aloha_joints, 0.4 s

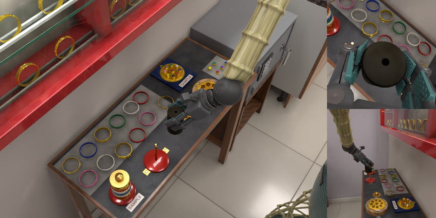R joints 140 26 37 132 55 44 109, 681 -70 199, 66 11 -74, 17 -99 1, 56. Torso joints 595. Base. Camera 480 608 1193, 20 -56 -80, -94 -34 0
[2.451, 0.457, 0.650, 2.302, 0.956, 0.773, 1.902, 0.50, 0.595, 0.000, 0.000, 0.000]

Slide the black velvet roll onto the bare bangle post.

[2.396, 0.348, 0.712, 2.194, 1.020, 0.770, 1.904, 0.45, 0.595, 0.000, 0.000, 0.000]
